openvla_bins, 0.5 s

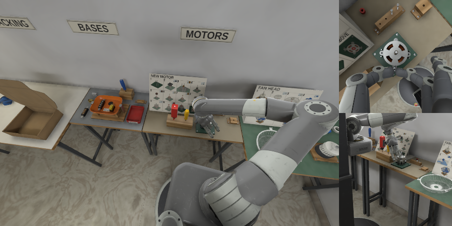R 240 67 925, 27 36 89, 62 65 -45, 1, tips 0 -15 158, 30 99 175, 0 10 160, -30 102 174. Base. Camera 909, 0 -56 -83

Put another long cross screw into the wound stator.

128 131 131 128 128 128 0 128 128 128 128 128 128 128 128 128 128 128 128 128 128 128
